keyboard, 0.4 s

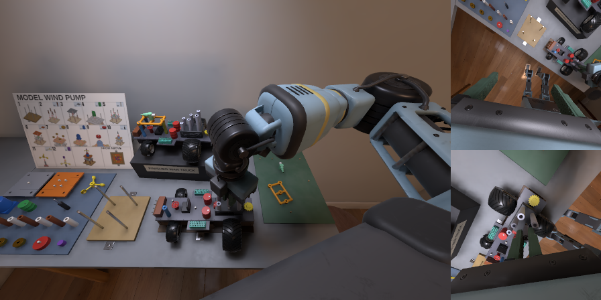R 10 378 203, 0 100 0, 71 0 -70, 11. L -298 73 81, 0 100 0, 94 0 34, 110. Base. Head -20 45. Camera 537, 0 71 71, 100 0 0

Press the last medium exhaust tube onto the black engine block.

R> f5 x10
